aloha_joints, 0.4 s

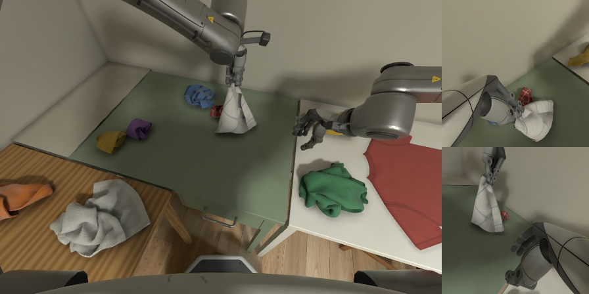R joints 84 88 -97 128 -126 38 -99, 499 -250 934, -2 26 -97, 100 5 0, 40, tips 14 23 134, 25 79 135, 6 79 135, -11 80 132. L joints 117 32 -114 101 81 -45 86, 667 -51 1022, -14 3 -99, -96 22 14, 0, tips 19 -52 133, 27 -56 136, 4 -45 131, -11 -50 131. Torso joints 704. Base. Head 0 53. Camera 130 -2 1394, 59 0 -80, 0 -100 0
[2.041, 0.558, -1.994, 1.768, 1.420, -0.781, 1.505, 0.00, 0.019, -0.052, 0.133, 0.027, -0.056, 0.136, 0.004, -0.045, 0.131, -0.011, -0.050, 0.131, 1.461, 1.528, -1.688, 2.242, -2.193, 0.668, -1.730, 0.38, 0.014, 0.023, 0.134, 0.025, 0.079, 0.135, 0.006, 0.079, 0.135, -0.011, 0.080, 0.132, 0.704, 0.000, 0.000, 0.000, 0.000, 0.930]

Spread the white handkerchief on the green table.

[2.138, 0.570, -1.976, 1.783, 1.541, -0.903, 1.640, 0.00, 0.023, -0.085, 0.113, 0.019, -0.031, 0.123, 0.005, -0.042, 0.129, -0.011, -0.052, 0.131, 1.461, 1.529, -1.688, 2.242, -2.193, 0.668, -1.730, 0.37, 0.014, 0.022, 0.134, 0.025, 0.079, 0.135, 0.006, 0.078, 0.135, -0.011, 0.079, 0.132, 0.704, 0.000, 0.000, 0.000, 0.001, 0.931]
